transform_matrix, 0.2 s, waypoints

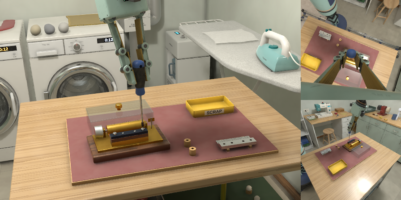R 588 -484 247, -13 29 -95, 96 29 -5, 30. Camera 755 580 652, -17 -90 -41, -98 20 -3
matrix: -0.261 0.956 -0.134 0.588 0.912 0.289 0.292 -0.484 0.318 -0.046 -0.947 0.247; gripper: 0.030

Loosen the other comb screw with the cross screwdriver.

matrix: 0.191 0.981 0.024 0.582 0.929 -0.188 0.318 -0.485 0.317 -0.038 -0.948 0.248; gripper: 0.001
